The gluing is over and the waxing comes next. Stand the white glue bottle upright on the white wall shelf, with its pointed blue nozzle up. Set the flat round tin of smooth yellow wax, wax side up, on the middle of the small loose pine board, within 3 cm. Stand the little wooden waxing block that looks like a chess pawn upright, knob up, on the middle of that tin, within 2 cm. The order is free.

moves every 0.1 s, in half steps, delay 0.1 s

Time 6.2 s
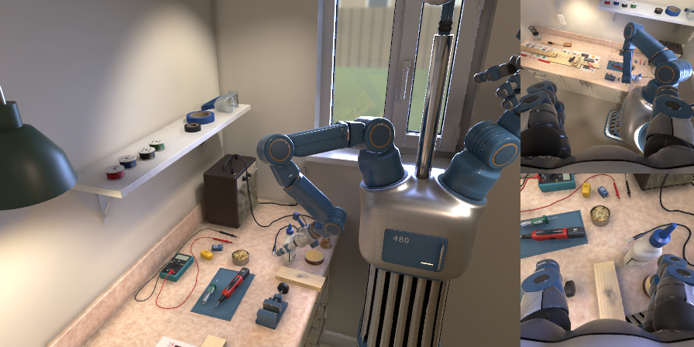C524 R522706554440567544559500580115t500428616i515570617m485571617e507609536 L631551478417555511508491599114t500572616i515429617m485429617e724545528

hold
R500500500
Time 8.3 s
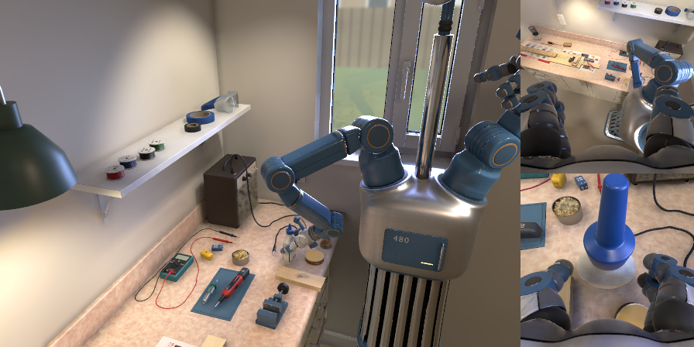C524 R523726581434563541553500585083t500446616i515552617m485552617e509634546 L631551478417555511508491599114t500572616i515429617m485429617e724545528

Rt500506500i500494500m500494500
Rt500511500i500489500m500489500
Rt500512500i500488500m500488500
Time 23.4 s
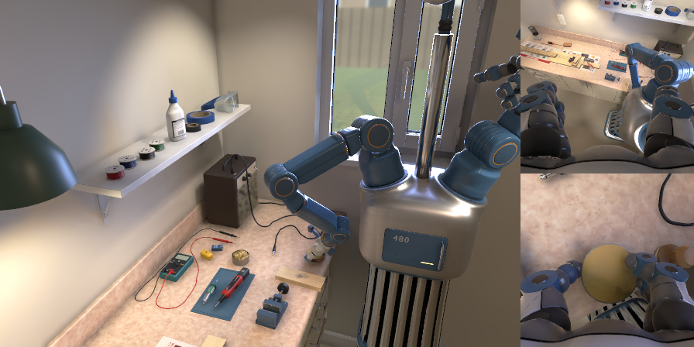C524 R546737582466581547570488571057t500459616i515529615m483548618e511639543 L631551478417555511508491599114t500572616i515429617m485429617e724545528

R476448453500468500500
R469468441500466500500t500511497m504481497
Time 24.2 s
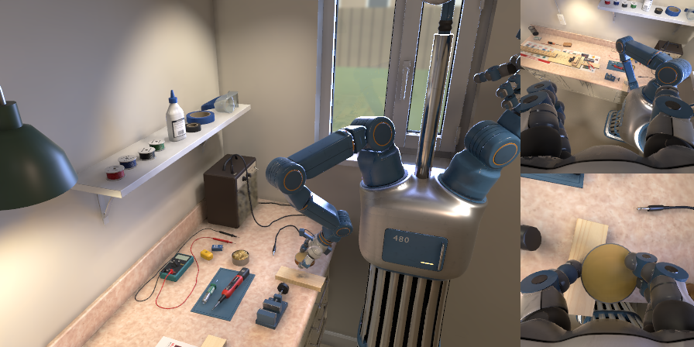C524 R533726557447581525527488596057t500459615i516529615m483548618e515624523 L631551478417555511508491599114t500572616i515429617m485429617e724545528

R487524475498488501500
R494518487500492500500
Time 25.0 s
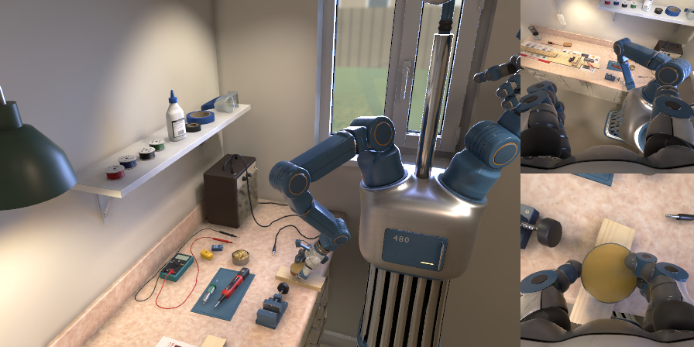C524 R530731551445581519517489598058t500459616i516529615m484548617e517626520 L631551478417555511508491599114t500572616i515429617m485429617e724545528

R502518499
R500518500
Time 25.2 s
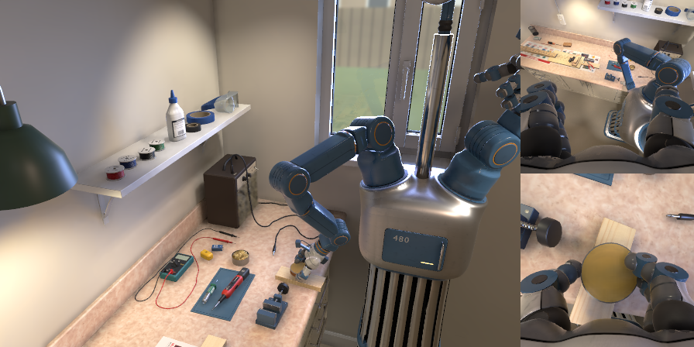C524 R530732551445581519517489598058t500459616i516529615m485548617e517627520 L631551478417555511508491599114t500572616i515429617m485429617e724545528

R500516500t500509498m502486498
R500510500t500503500m501495500
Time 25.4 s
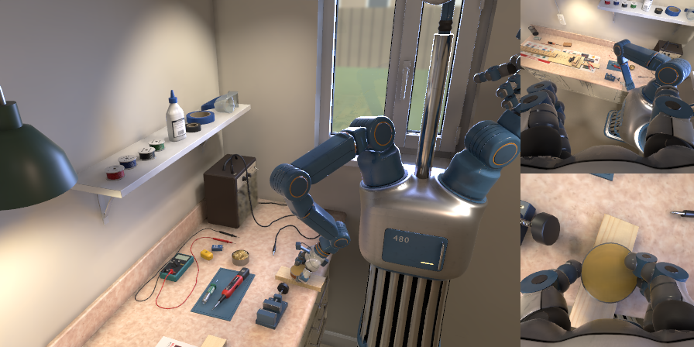C524 R530735550445581519517489598058t500459616i516529615m485548617e518629520 L631551478417555511508491599114t500572616i515429617m485429617e724545528

Rt500499500i500501500m500501500
Rt500498500i500502500
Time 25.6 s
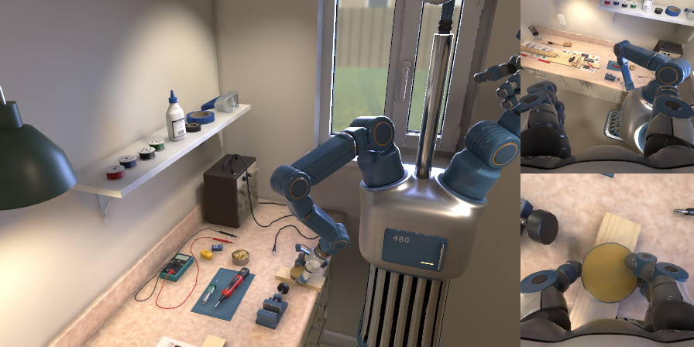C524 R530736550445581519517489598058t500458616i516529615m485549617e518630520 L630551478417555511508491599114t500572616i515429617m485429617e724545528

Rt500498500i500503500m500501500
Rt500498500i500503500m500502500
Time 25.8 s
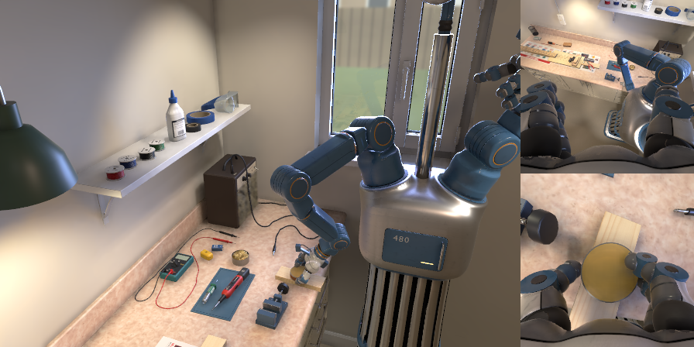C524 R530736550445581519517489598060t500457616i516530615m485550617e518630520 L631551478417555511508491599114t500572616i515429617m485429617e724545528

Rt500494500i500508501m500506500
Rt500489500i500520502m500511500
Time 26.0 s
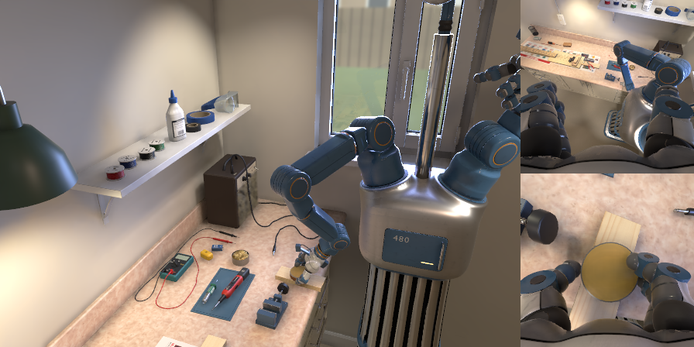C524 R530736550445581519517489598063t500456616i516532615m485551617e518630520 L631551478417555511508491599114t500572616i515429617m485429617e724545528

Ri500519502m500509500
Ri500516501m500504500
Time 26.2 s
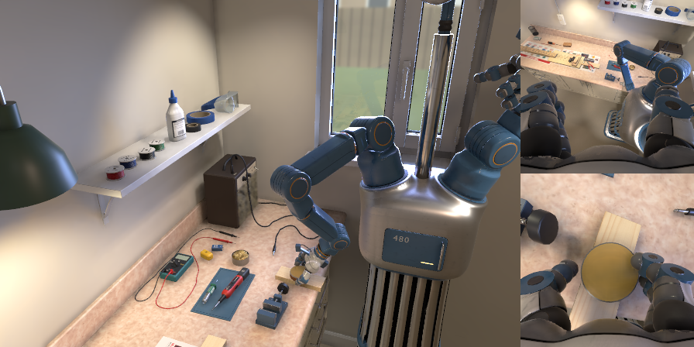C524 R530736550445581519517489598076t500450616i516541617m485557618e518630520 L631551478417555511508491599114t500572616i515429617m485429617e724545528

Rt500497500m500499500
Rm500497500
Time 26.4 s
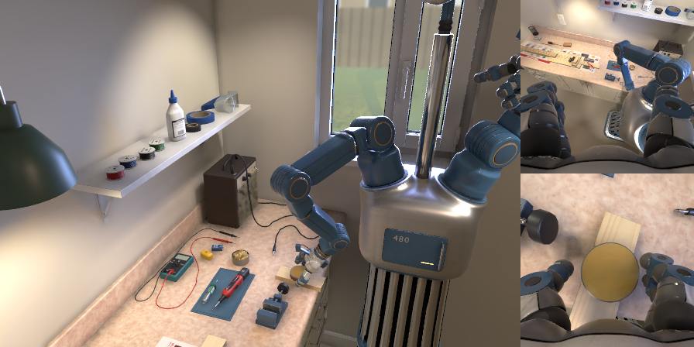C524 R530736550445581519517489598086t500446616i516550618m485559618e518630520 L631551478417555511508491599114t500572616i515429617m485429617e724545528

Rm500496500
Rm500495500
hold
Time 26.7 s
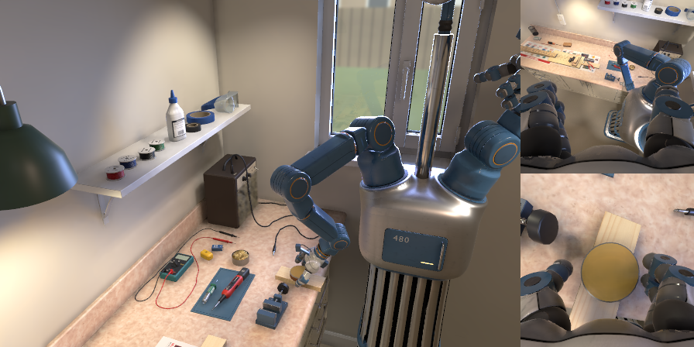C524 R530736550445581519517489598087t500446616i516552617m485557618e518630520 L631551478417555511508491599114t500572616i515429617m485429617e724545528

hold
hold
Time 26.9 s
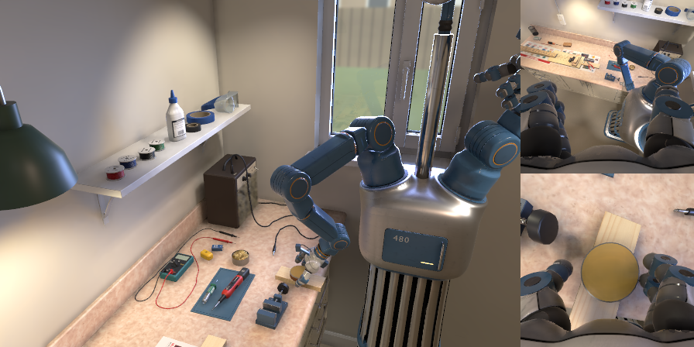C524 R530736550445581519517489598085t500445616i516552617m485554618e518630520 L631551478417555511508491599114t500572616i515429617m485429617e724545528

R500484500
R501468502t500503500i500497500m500498500
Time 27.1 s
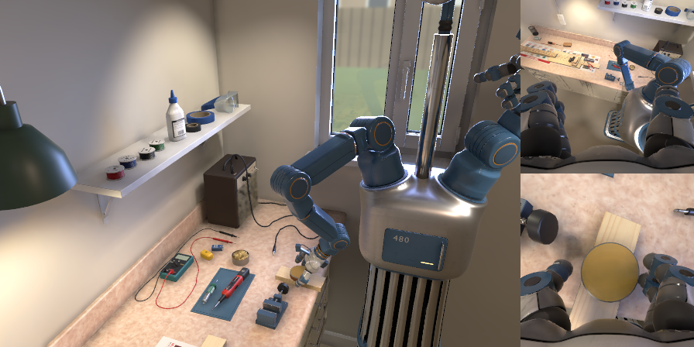C524 R530736550445581519517489598085t500445616i516552617m485554618e518630520 L631551478417555511508491599114t500572616i515429617m485429617e724545528

R504450507500506500500t500508500i500491500m500492500
R513440519500514500500t500512500i500488500m500489500
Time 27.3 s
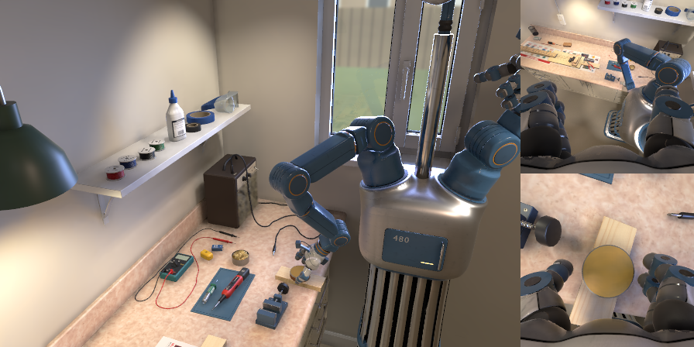C524 R530731551445581519517489598083t500446616i516552617m485553618e517627520 L631551478417555511508491599114t500572616i515429617m485429617e724545528

R527458542500524500500t500512500i500488500m500488500
R541486564500530500500t500511500i500490500m500488500
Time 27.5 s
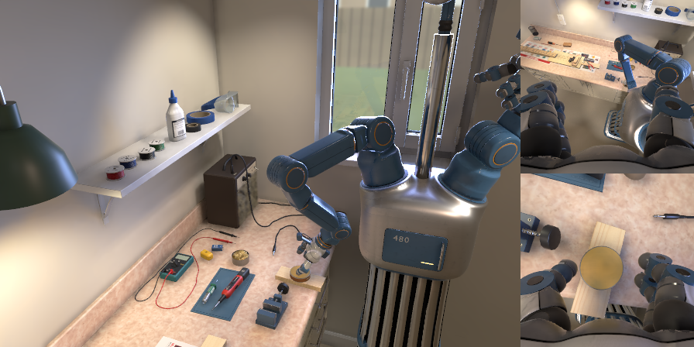C524 R532725553447581523524489596070t500453616i516545617m485547618e515622521 L631551478417555511508491599114t500572616i515429617m485429617e724545528

R545498571500532500500t500505500i500495500m500495500
R544502567502534499500t500504500i500496500m500495500
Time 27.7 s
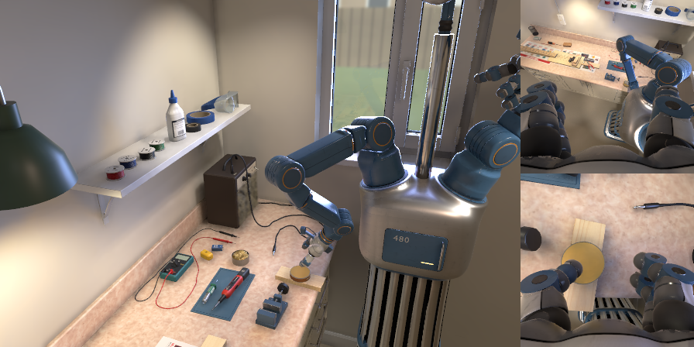C524 R537724561450582529535489593059t500459616i516540617m485541618e514624524 L631551478417555511508491599114t500572616i515429617m485429617e724545528

R540502562502534499500m500498500
R540502560500534500500t500507499i500495499m500495499
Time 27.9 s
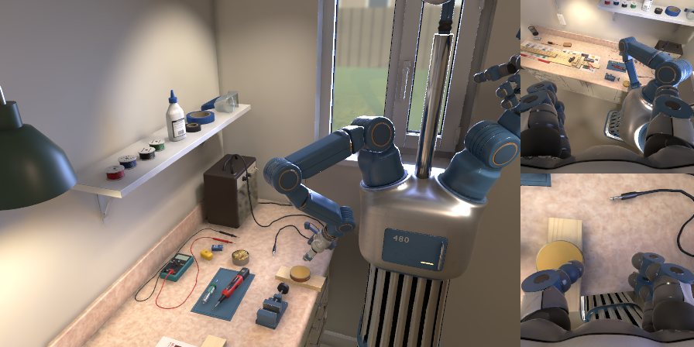C524 R541724568454581536547488587056t500460616i516538617m485539618e512627529 L631551478417555511508491599114t500572616i515429617m485429617e724545528

R540502560500534500500t500502500i500498500m500498500
R540502560500534500500t500501500i499500500
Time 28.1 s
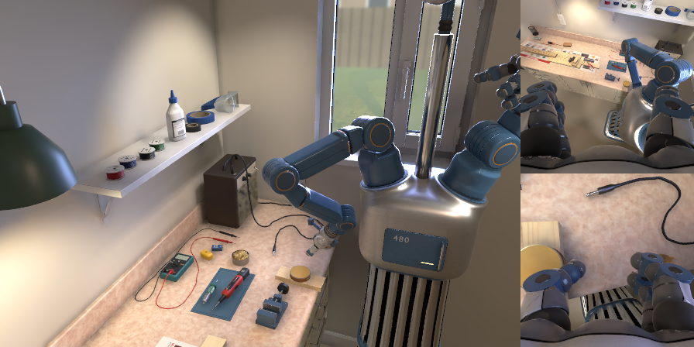C524 R546724575459581541559489580051t500463616i516536617m485537617e511630535 L631551478417555511508491599114t500572616i515429617m485429617e724545528

R540502562500534500500t500498500
R542502562502532499500i500501500
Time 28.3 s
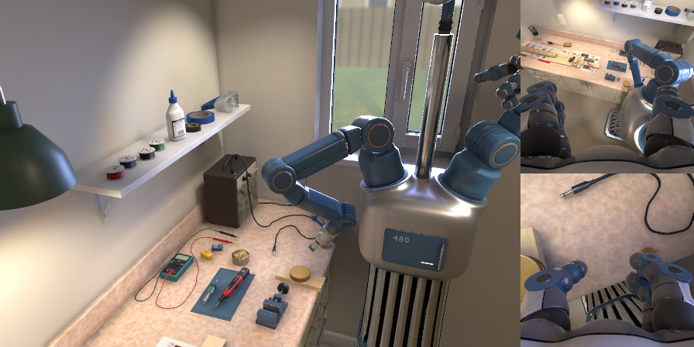C524 R550725582465581546569489572050t500463616i515536617m485537618e510633541 L631551478417555511508491599114t500572616i515429617m485429617e724545528

R540502560501530497500
R536502557499526498500
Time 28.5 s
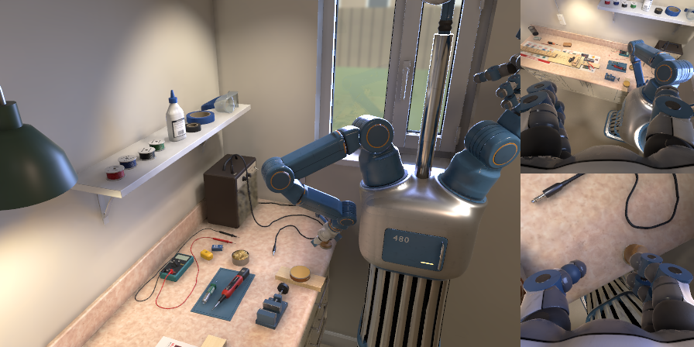C524 R555725589471581551577488563052t500462616i515536617m485537618e509635548 L631551478417555511508491599114t500572616i515429617m485429617e724545528

R532500550500520500500
R529500541500516500500
